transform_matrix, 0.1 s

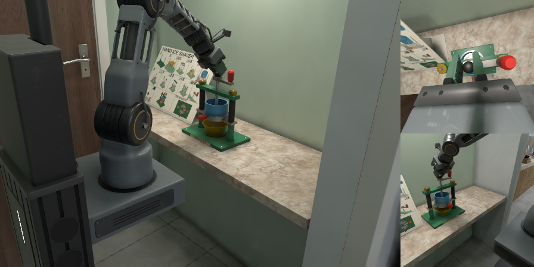R 565 180 272, 65 0 -76, -1 -100 0, 23. Base. Camera -355 -777 591, 60 69 -40, 76 -65 2
matrix: 0.758 -0.010 0.652 0.565 -0.009 -1.000 -0.005 0.180 0.652 -0.003 -0.758 0.272; gripper: 0.023
base: 0.000 0.000 0.000

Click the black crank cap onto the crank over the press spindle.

matrix: 0.762 -0.011 0.647 0.564 -0.009 -1.000 -0.005 0.180 0.647 -0.002 -0.762 0.275; gripper: 0.000
